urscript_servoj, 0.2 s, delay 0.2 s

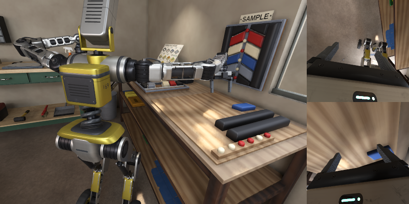R joints 94 76 -83 56 -108 111 -44, 344 -650 90, -27 -12 -96, 33 -94 2, 110. L joints 146 75 -122 128 -65 100 -129, 302 296 158, 0 0 -100, 0 -100 0, 110. Torso joints 332. Base. Camera -599 -400 364, 90 18 -39, 21 -98 3
servoj([1.6394, 1.3252, -1.4473, 0.9687, -1.8848, 1.9433, -0.7603]) # right
rq_move(1) # right
servoj([2.5554, 1.3055, -2.1284, 2.2321, -1.1398, 1.7440, -2.2469]) # left
rq_move(0) # left
set_torso([0.332])
set_base([0.000, 0.000, 0.0000])

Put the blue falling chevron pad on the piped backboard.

servoj([1.6304, 1.4073, -1.4752, 0.9056, -2.0097, 1.8272, -1.2199]) # right
set_base([0.000, 0.000, -0.0003])
